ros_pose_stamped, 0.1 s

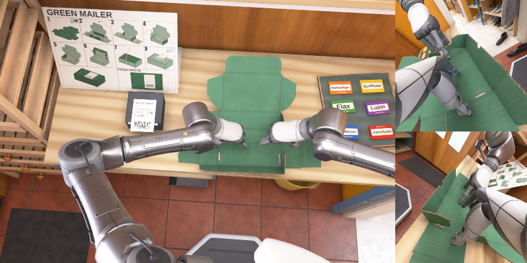R 510 -82 63, 3 -2 -100, 6 100 -1, 58, tips 10 0 135, 16 102 136, 7 47 80, -11 43 71. L 509 69 17, -4 -1 -100, -8 100 0, 66, tips 10 5 134, 16 -108 136, 7 -47 80, -11 -44 71. Base. Camera 128 144 1246, 33 3 -94, 7 -100 -1
right_pose: {position: {x: 0.5104, y: -0.0822, z: 0.0630}, orientation: {x: 0.030, y: 0.999, z: -0.007, w: 0.016}}
right_gripper: {position: 0.0584}
right_thumb: {thumb_x: 0.0102, thumb_y: -0.0002, thumb_z: 0.1346}
right_index: {index_x: 0.0163, index_y: 0.1016, index_z: 0.1365}
right_middle: {middle_x: 0.0067, middle_y: 0.0471, middle_z: 0.0798}
right_ring: {ring_x: -0.0108, ring_y: 0.0434, ring_z: 0.0710}
left_pose: {position: {x: 0.5095, y: 0.0688, z: 0.0171}, orientation: {x: 0.040, y: -0.999, z: 0.003, w: 0.021}}
left_gripper: {position: 0.0658}
left_thumb: {thumb_x: 0.0095, thumb_y: 0.0046, thumb_z: 0.1340}
left_index: {index_x: 0.0161, index_y: -0.1076, index_z: 0.1357}
left_middle: {middle_x: 0.0068, middle_y: -0.0470, middle_z: 0.0799}
left_ring: {ring_x: -0.0106, ring_y: -0.0436, ring_z: 0.0712}
base: {forward: 0.0000, left: 0.0000, turn_left: 0.000}

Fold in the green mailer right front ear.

right_pose: {position: {x: 0.5106, y: -0.0836, z: 0.0332}, orientation: {x: 0.029, y: 0.999, z: -0.006, w: 0.018}}
right_gripper: {position: 0.0631}
right_thumb: {thumb_x: 0.0100, thumb_y: -0.0029, thumb_z: 0.1341}
right_index: {index_x: 0.0163, index_y: 0.1054, index_z: 0.1354}
right_middle: {middle_x: 0.0072, middle_y: 0.0470, middle_z: 0.0800}
right_ring: {ring_x: -0.0100, ring_y: 0.0433, ring_z: 0.0715}
left_pose: {position: {x: 0.5094, y: 0.0683, z: 0.0163}, orientation: {x: 0.040, y: -0.999, z: 0.003, w: 0.022}}
left_gripper: {position: 0.0667}
left_thumb: {thumb_x: 0.0088, thumb_y: 0.0059, thumb_z: 0.1340}
left_index: {index_x: 0.0163, index_y: -0.1079, index_z: 0.1358}
left_middle: {middle_x: 0.0069, middle_y: -0.0470, middle_z: 0.0800}
left_ring: {ring_x: -0.0106, ring_y: -0.0436, ring_z: 0.0707}
